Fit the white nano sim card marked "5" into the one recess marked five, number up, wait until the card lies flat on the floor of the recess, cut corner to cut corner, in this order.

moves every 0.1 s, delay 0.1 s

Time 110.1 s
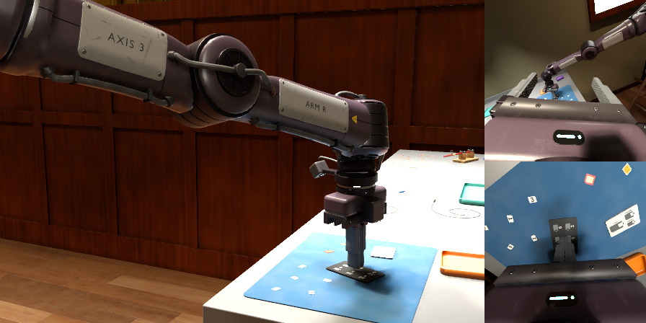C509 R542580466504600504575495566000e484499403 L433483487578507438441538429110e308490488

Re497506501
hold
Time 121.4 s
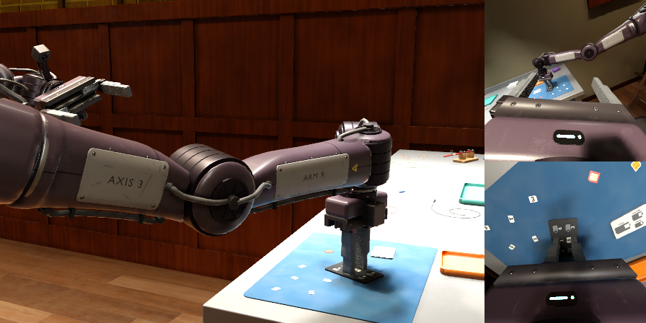C509 R542582466500600500576500565022e483531403 L433513487578507438441538429110e308520488

R494499495
R496501496
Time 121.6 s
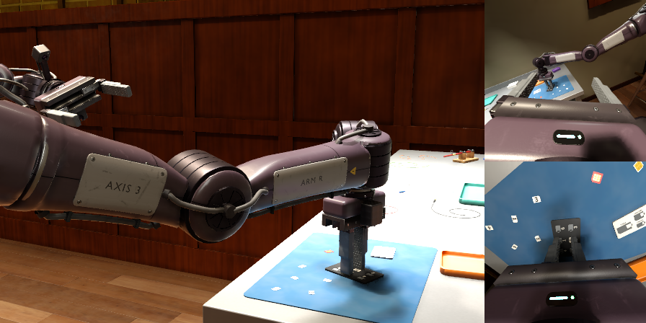C509 R540581465500600500576500565022e482533403 L433513487578507438441538429110e308520488

R497501497
R497501498
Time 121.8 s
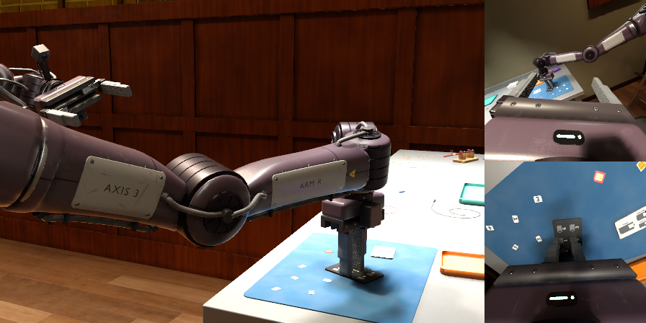C509 R540582465500600500576500565022e481534403 L433513487578507438441538429110e308520488

R497501498
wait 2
R498498498500500500538
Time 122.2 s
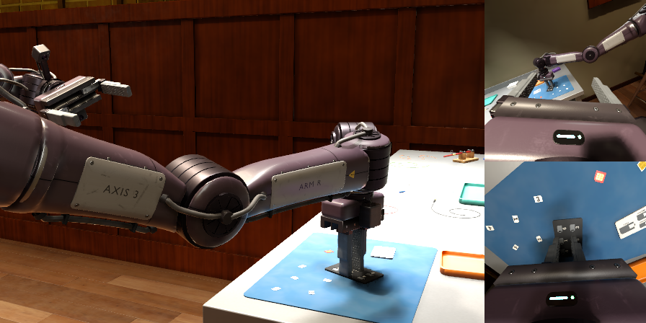C509 R540582465500600500576500565022e481535403 L433513487578507438441538429110e308520488

R498494498501499499500
R498486499505494495500
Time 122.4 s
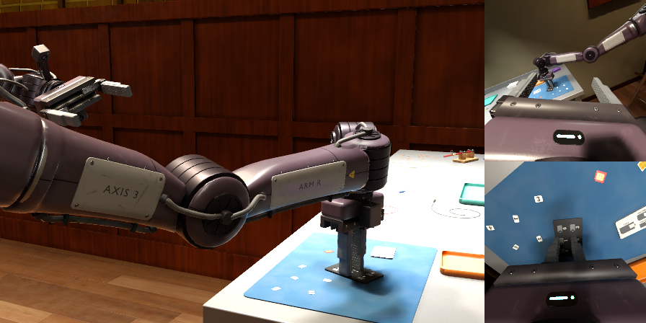C509 R540581464500600500576499565022e481535403 L433513487578507438441538429110e308520488

R498479500509487489500
R496474498512482483500
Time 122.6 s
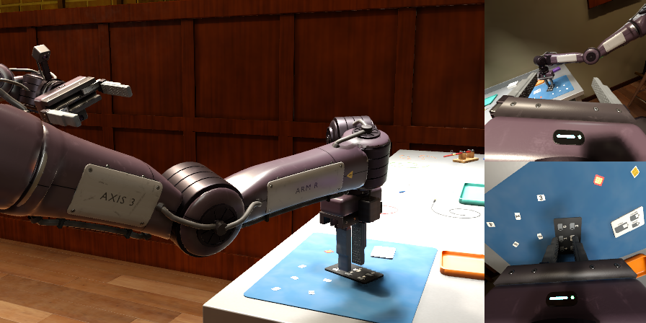C509 R540579465504600503573495568028e480537403 L433513487578507438441538429110e308520488

R494470495514480479500e471534502
R493473492512481480500e473532498
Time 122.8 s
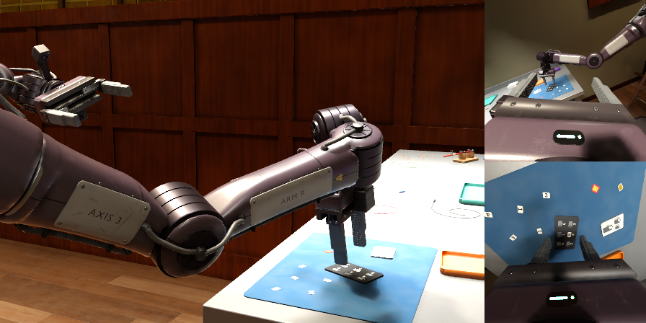C509 R539572464519597517558475578060e474544405 L433513487578507438441538429110e308520488

R493479492508485483500e481526493
R495486495504490488500e490518491
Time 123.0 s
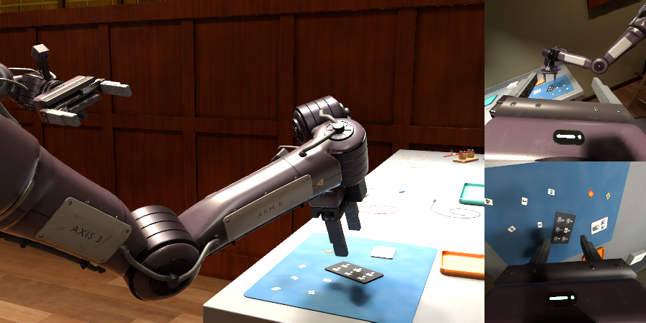C509 R538567462530591528542461582060e467552405 L433513487578507438441538429110e308520488

R497492497502495494500e497510493
R499496498501498498500
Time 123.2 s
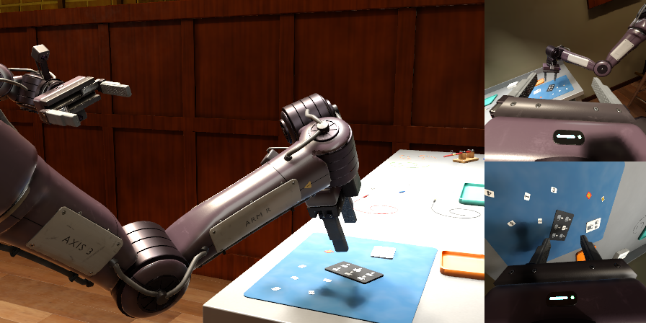C509 R537565462534588532535456583060e464556403 L433513487578507438441538429110e309520488

hold
hold
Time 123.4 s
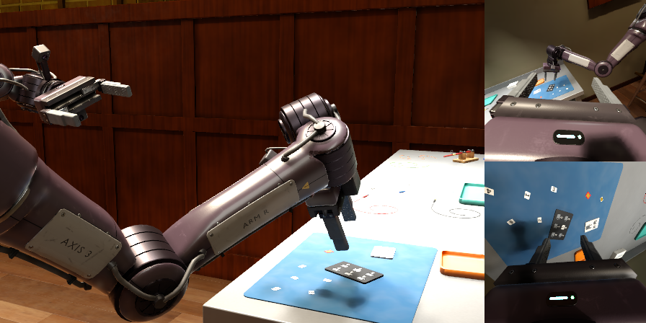C509 R537564461535587533532455583060e463557403 L433513487578507438441538429110e309520488

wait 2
R500499500
R501499501
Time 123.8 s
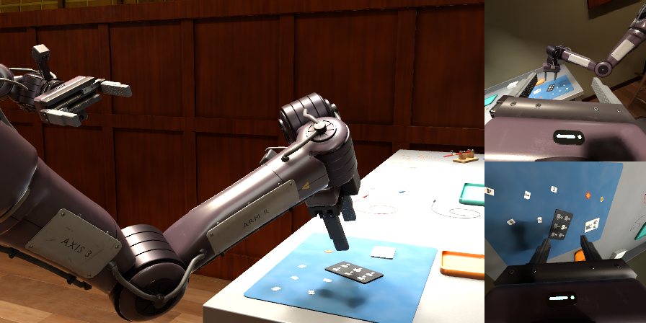C509 R537564462535587533533455583060e463557403 L433513487578507438441538429110e309520488

hold
hold
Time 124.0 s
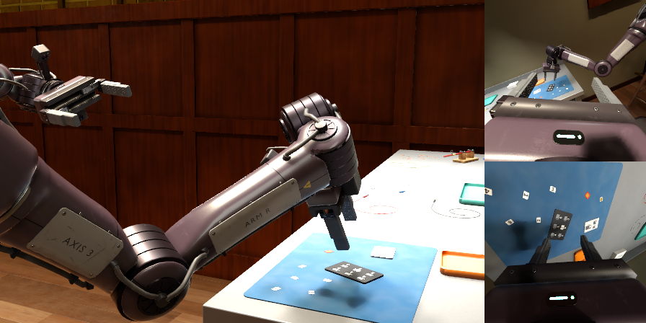C509 R537564462535587533533455583060e464557402 L433513487578507438441538429110e309520488

hold
hold
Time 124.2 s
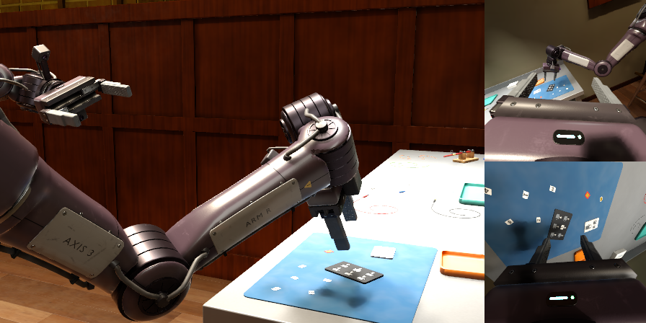C509 R537564462535587533533455583060e464557402 L433513487578507438441538429110e309520488

hold
hold
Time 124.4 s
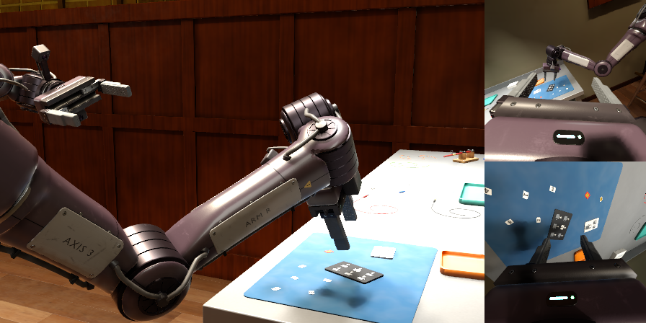C509 R537564462535587533533455583060e464557402 L433513487578507438441538429110e309520488

hold
hold
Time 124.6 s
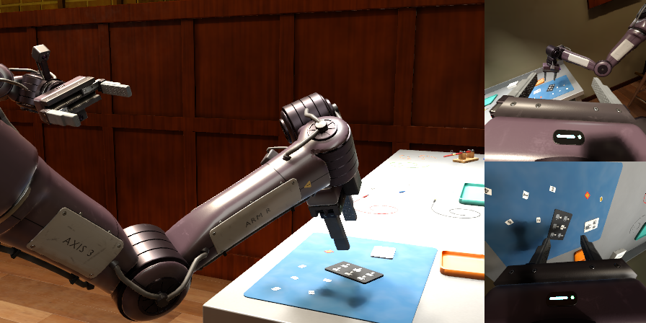C509 R537564462535587533533455583060e464557402 L433513487578507438441538429110e308520488

hold
hold
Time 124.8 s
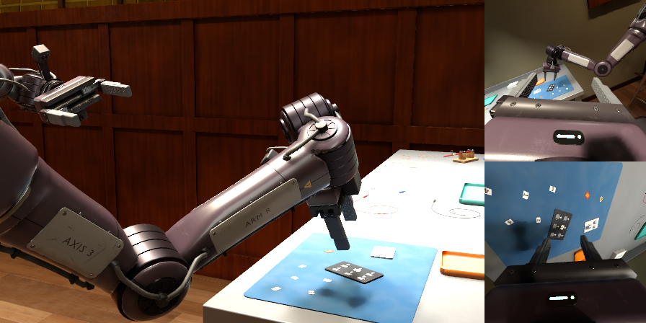C509 R537564462535587533533455583060e464557402 L433513487578507438441538429110e308520488

hold
hold
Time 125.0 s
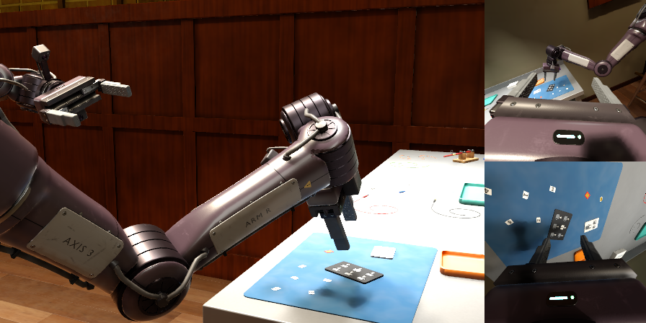C509 R537564462535587533533455583060e464557402 L433513487578507438441538429110e308520488

hold
hold
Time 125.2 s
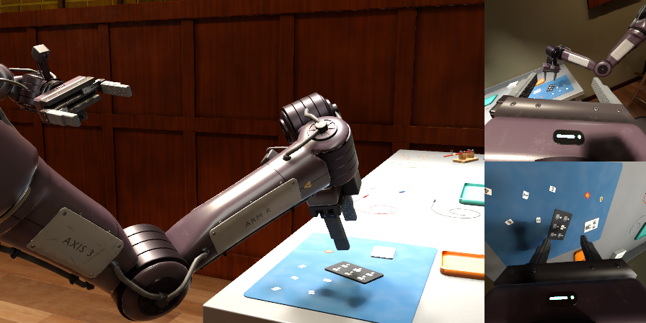C509 R537564462535587533533455583060e464557402 L433513487578507438441538429110e308520488

hold
hold
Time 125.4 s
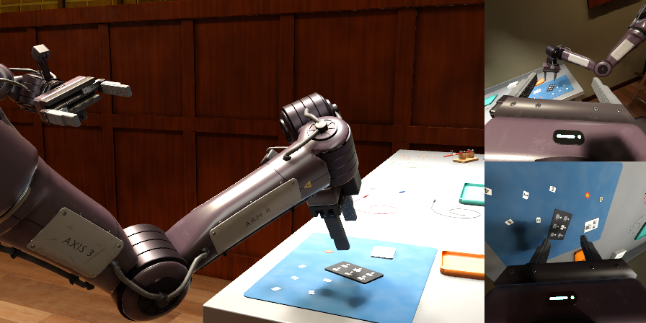C509 R537564462535587533533455583060e464557402 L433513487578507438441538429110e308520488

done
